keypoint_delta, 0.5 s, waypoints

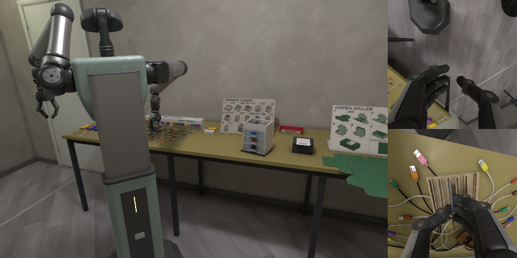R -324 584 1710, -11 99 2, -98 -11 15, 0, tips 0 -8 144, 23 7 146, 0 6 146, -23 6 146. L -838 324 1297, -1 100 0, -91 -1 -42, 15, tips 0 17 144, 23 -15 146, 0 -16 146, -23 -15 146. Base. Camera 659, -1 32 95, 100 4 0

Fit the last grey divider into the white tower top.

R520310475499500502499500501t500525485i500487494m500487493r500485493 L500500500496500499504500503t500500500i500500500m500500500r500499500 B500500500
